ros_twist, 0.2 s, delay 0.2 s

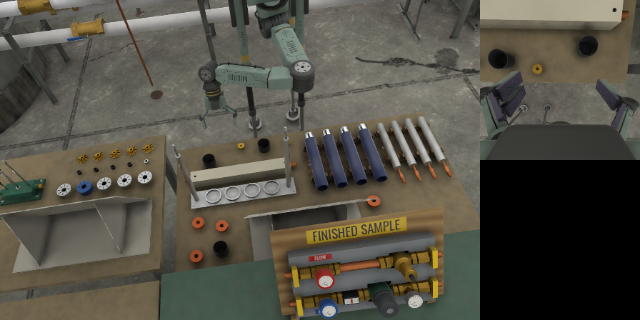R 566 -293 817, 34 0 -94, 0 -100 0, 120. Base. Camera 1672 -157 2007, -61 -5 -79, 10 99 -13

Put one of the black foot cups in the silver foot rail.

twist: {linear: {x: 0.135, y: -0.126, z: -0.087}, angular: {x: 0.02, y: 0.01, z: 0.01}}
gripper: {position: 0.070}
cmd_vel: {linear: {x: 0.000, y: 0.000}, angular: {z: 0.00}}
